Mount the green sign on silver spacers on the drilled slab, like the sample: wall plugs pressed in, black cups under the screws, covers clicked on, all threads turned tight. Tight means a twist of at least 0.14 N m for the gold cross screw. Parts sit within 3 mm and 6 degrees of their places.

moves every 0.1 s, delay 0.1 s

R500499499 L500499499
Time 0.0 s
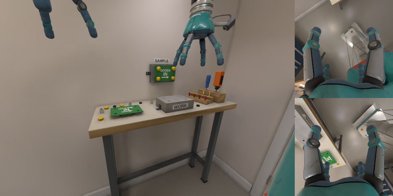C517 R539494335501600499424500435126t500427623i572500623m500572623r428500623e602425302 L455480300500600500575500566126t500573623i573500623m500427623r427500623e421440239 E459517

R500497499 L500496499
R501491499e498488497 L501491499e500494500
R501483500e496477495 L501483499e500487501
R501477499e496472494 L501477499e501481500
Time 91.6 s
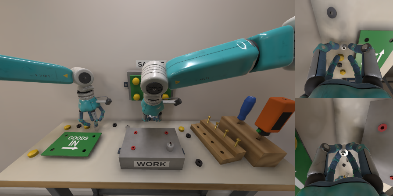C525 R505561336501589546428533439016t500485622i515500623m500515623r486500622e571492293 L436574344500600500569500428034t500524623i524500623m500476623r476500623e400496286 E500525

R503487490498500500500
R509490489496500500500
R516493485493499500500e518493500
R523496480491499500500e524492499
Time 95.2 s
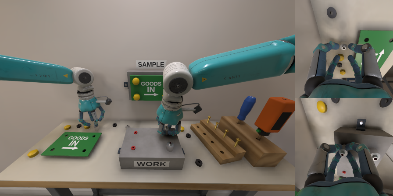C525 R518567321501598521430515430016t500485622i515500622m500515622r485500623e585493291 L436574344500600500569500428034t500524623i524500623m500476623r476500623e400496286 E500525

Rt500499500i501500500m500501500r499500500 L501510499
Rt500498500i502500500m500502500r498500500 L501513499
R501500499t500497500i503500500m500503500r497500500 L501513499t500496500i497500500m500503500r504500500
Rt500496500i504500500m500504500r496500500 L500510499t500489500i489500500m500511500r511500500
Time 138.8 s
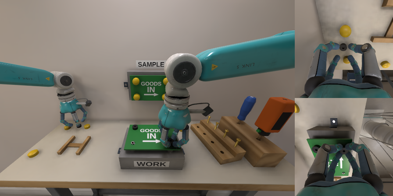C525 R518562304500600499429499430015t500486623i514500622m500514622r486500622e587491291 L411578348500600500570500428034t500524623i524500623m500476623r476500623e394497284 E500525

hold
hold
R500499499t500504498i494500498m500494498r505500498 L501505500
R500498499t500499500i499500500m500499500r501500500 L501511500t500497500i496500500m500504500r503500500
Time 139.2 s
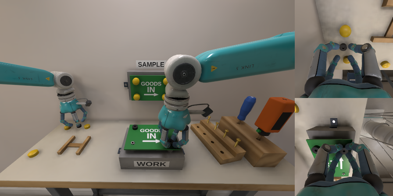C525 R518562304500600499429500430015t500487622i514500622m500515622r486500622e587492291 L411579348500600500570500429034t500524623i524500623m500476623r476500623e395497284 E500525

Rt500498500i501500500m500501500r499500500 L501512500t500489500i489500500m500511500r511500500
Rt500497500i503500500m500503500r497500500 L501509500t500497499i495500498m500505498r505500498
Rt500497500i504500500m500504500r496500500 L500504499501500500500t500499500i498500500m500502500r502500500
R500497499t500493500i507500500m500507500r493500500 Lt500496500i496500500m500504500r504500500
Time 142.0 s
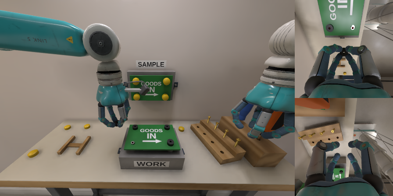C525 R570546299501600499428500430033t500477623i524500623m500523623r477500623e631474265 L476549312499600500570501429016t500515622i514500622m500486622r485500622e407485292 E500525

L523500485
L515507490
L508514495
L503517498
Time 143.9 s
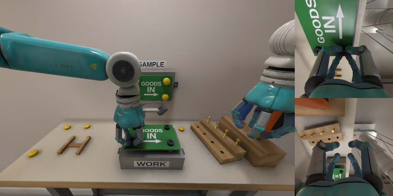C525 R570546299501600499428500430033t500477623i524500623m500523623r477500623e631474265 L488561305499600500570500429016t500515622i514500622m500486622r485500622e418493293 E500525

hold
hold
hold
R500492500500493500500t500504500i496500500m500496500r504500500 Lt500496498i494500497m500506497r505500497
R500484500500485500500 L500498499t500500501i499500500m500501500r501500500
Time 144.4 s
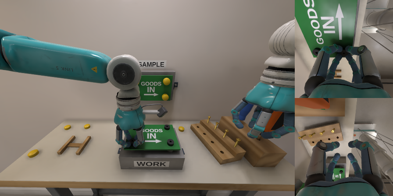C525 R570546299501600499428500430033t500477623i524500623m500523623r477500623e631474265 L488562305500600500570500429016t500514622i514500622m500486622r485500622e418494293 E500525

R500480499500481500500t500504500i496500500 Lt500502500i502500500m500498500r499500500
R500481499500481500500t500500501i499500500m500499500r501500500e500488499 Lt500503500i503500500m500497500r497500500
R500483499500483500500t500504499i494500498m500494498r506500498e500487499 Lt500504500i504500500m500496500r496500500
R501486501500484500500t500502500i498500500m500498500r502500500 L500497500t500506500i507500500m500494500r494500500
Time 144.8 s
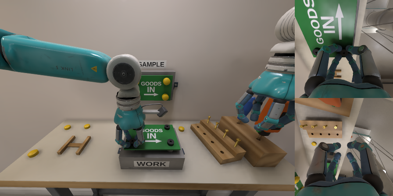C525 R570539300501600499448500414026t500481623i520500623m500520623r480500623e631469264 L488562305499600500570500429020t500517623i516500623m500484623r483500622e418493293 E500525

R503497503500483500500t500503499i496500499m500497499r503500499 L499489500t500506500m500494500
R504508505500483500500t500500501i500500501m500501501r499500501 L498481499t500504500r496500500
R505514506500482500500t500502499i497500499m500497499r503500499 L495479499r497500501
R505515507500481500500t500499501i502500501m500502501r498500501 L489482500t500504501i504500501m500496501r495500501
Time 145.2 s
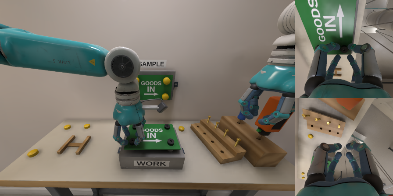C525 R572538301501600499472500404021t500483623i517500622m500517622r483500622e631468264 L487557305499600500570500429032t500523623i522500623m500478622r478500622e417491293 E500525

R505514507500481500500i501500501m500501501r499500501 L479487500
R505515506500481500500r499500501 L468493501t500503500
R505515506500481500500 L457500501i502500500m500498500
R504515506500481500500 L450505501
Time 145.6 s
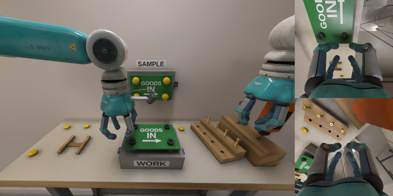C525 R574545304501600499500499400023t500482623i518500623m500518623r482500623e631472265 L478552306500600500570500429039t500526623i526500623m500474623r474500623e408487292 E500525

R504514506500481500500 L447507502
R505514506501481500500 L446507502
R505515505500481500500 L447508502
R504516504500482500500 L447508502
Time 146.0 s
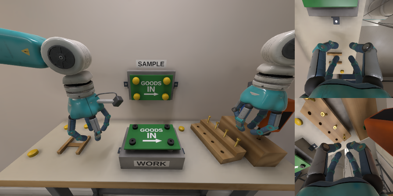C525 R576552307501600499529499404023t500482624i518500623m500518623r482500623e630475266 L456555307500600500570500429040t500527623i527500623m500473623r473500623e389485284 E500525

R502516503501487500500 L446508502
R501516501500492500500 L446508502
R500510499 L446507502
R500502499 L447507502
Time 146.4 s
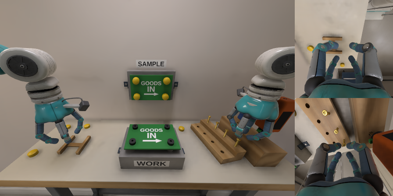C525 R577560309501600499548499412023t500482624i518500623m500518623r482500623e629479267 L432559308500600500570500429040t500527623i527500623m500473623r473500623e374483272 E500525

L447508502
L447508502
L451510502
L458513502
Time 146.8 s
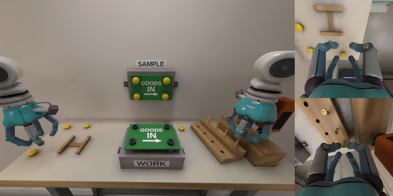C525 R577560309501600499548498413023t500482624i518500623m500518623r482500623e629480267 L408563310500600500570500429040t500527623i527500623m500473623r473500623e364480261 E500525

L468516501501500500500
L480518500
L490520500
L497519500
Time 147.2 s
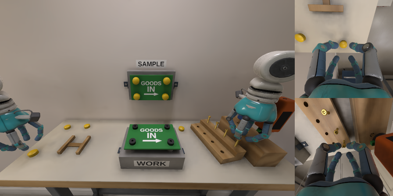C525 R577560309501600499548499413023t500482624i518500623m500518623r482500623e629480267 L394571310500600500570500429040t500527623i527500623m500473623r473500623e362481256 E500525

L500511499
L500503499
L500499499
hold
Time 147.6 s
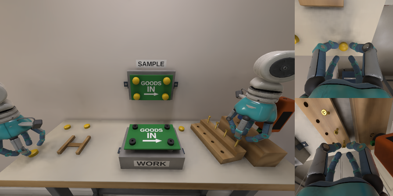C525 R577560309501600499548498412023t500482624i518500623m500518623r482500623e629480267 L393576310500600500570500428040t500527623i527500623m500473623r473500623e362485257 E500525

hold
hold
hold
R500506499
R501513499t500505500i495500500m500496500r504500500
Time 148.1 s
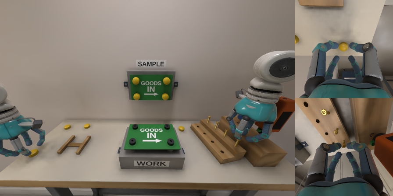C525 R577561309501600499548499412023t500482624i518500623m500518623r482500623e629480267 L393576310500600500570500429040t500527623i527500623m500473623r473500623e362485257 E500525

R501514499t500506500m500495500r505500500
R500511499t500506500i494500500m500495500r505500500
R500505500t500506500i494500500m500494500r505500500e499500501
R500501499t500506500i494500500m500494500r505500500
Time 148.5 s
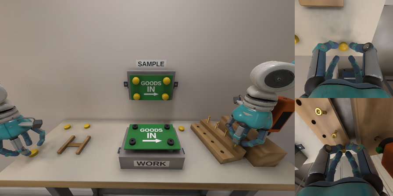C525 R577567309501600499548498412012t500488624i513500624m500514623r487500623e628483267 L393576310500600500570500429040t500527623i527500623m500473623r473500623e362485257 E500525

Rt500506500i494500500m500494500r505500500
Rt500506499i493500499m500494499r505500499
Ri494500499m500493499r506500500
R500497500t500501499i498500499m500499499r506500500
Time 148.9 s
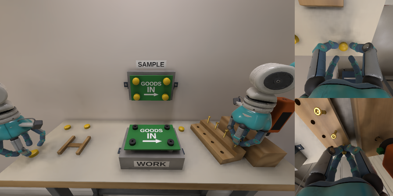C525 R577567309501600499548498412003t500493624i508500624m500510624r491500624e628483267 L393577310500600500570500429040t500527623i527500623m500473623r473500623e363485257 E500525

R500490500t500504498i494500497m500494497r504500498
R500481499t500508496i489500494m500489494r508500494
R500472499t500510495i486500492m500485492r511500492
R499468499500502500500t500508496i489500493m500488493r509500494
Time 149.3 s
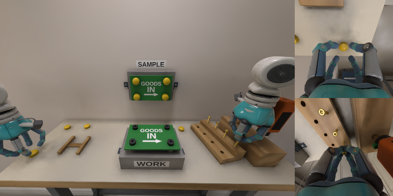C525 R577562309501600499548499412000t500495624i506500624m500509624r493500623e629481267 L393577310500600500570500429040t500527623i527500623m500473623r473500623e363485257 E500525

R494470500500505500500t500507496
R487475500500509500500i490500494m500488493
R476478502500513500500
R466481503500515500500
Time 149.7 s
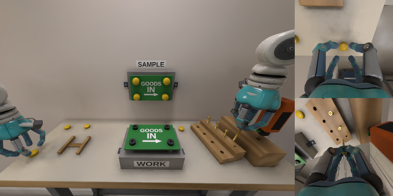C525 R573550309501600499539499408000t500495623i506500623m500509624r493500623e629475267 L393577310500600500570500429040t500527623i527500623m500473623r473500623e362485257 E500525

R458484505500517500500
R453486506500519500500
R452488506500519500500e466501527
R452489506500519500500e463499526
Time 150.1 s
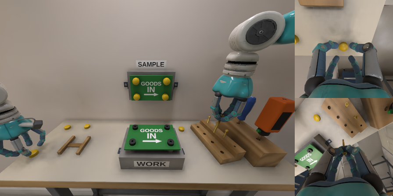C525 R554544312501600499513499401000t500495623i506500623m500509624r493500623e619476277 L393577310500600500570500429040t500527623i527500623m500473623r473500623e363485257 E500525

R452489505500519500500
R452489505501519500500
R451488506501519500500
R452488505500519500500
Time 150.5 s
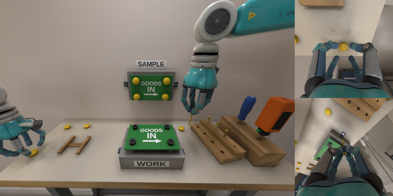C525 R533539315501600499485499401000t500495623i506500623m500509624r493500623e602475288 L393576310500600500570500429040t500527623i527500623m500473623r473500623e362485257 E500525

R452488505500519501500
R452488506501519500500
R451489506501519500500
R452489505500519500500
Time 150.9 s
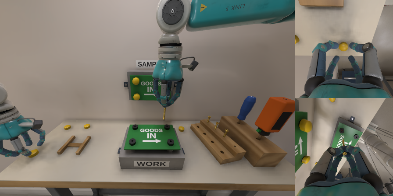C525 R514535318501600499460499408000t500495623i506500623m500509624r493500623e582475294 L393576310500600500570500429040t500527623i527500623m500473623r473500623e362485257 E500525

R455492505500518500500
R459496505501516501500i490501495m500487493r509501495
R469503503501513501500
R480508502501509500500i490501495r508501495
